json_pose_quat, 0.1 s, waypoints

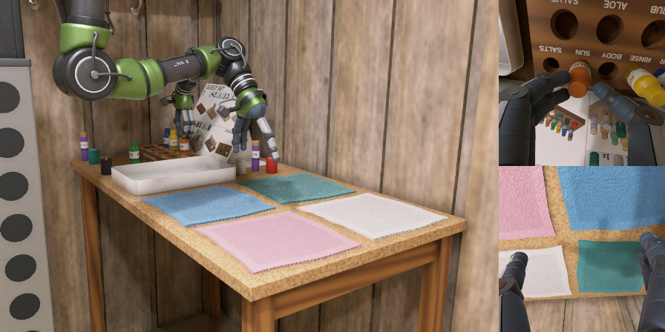R 399 -281 948, 17 0 -98, 0 100 0, 126, tips 0 -75 146, 12 74 147, -12 74 147. L 497 293 906, -1 -4 -100, 1 100 -4, 26, tips 0 22 146, 12 -21 146, -12 -21 147. Base. Camera -261 -1185 1167, 56 80 -22, 82 -58 1
{"right": {"position": [0.399, -0.281, 0.948], "rotation": [0.087, -0.001, 0.996, 0.000], "gripper": 0.126, "thumb": [0.000, -0.075, 0.146], "index": [0.012, 0.074, 0.147], "middle": [-0.012, 0.074, 0.147]}, "left": {"position": [0.497, 0.293, 0.906], "rotation": [0.003, -0.007, -1.000, 0.019], "gripper": 0.026, "thumb": [0.000, 0.022, 0.146], "index": [0.012, -0.021, 0.146], "middle": [-0.012, -0.021, 0.147]}, "base": [0.000, 0.000, 0.000]}

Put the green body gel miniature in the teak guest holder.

{"right": {"position": [0.399, -0.280, 0.948], "rotation": [0.087, -0.001, 0.996, -0.001]}, "left": {"position": [0.493, 0.293, 0.927], "index": [0.012, -0.021, 0.147], "middle": [-0.012, -0.022, 0.147]}}
